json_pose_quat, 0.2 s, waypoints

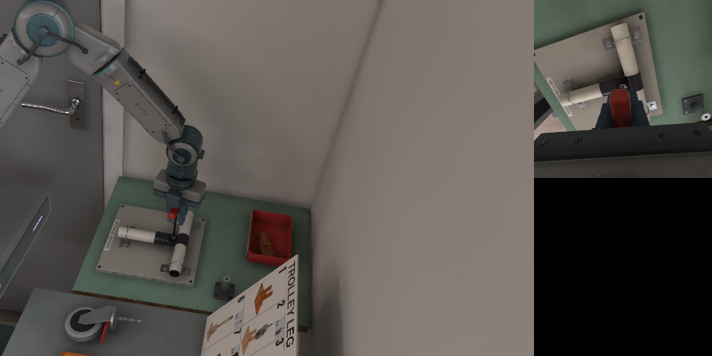R 491 182 105, 0 0 -100, 99 -16 0, 17. Base. Camera 622 -705 1041, 5 76 -65, 98 10 19
{"arm": {"position": [0.491, 0.182, 0.105], "rotation": [0.001, -0.761, -0.648, 0.002], "gripper": 0.017}, "base": [0.000, 0.000, 0.000]}

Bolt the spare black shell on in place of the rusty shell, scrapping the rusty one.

{"arm": {"position": [0.492, 0.182, 0.105], "rotation": [0.000, -0.831, -0.556, 0.003], "gripper": 0.000}}
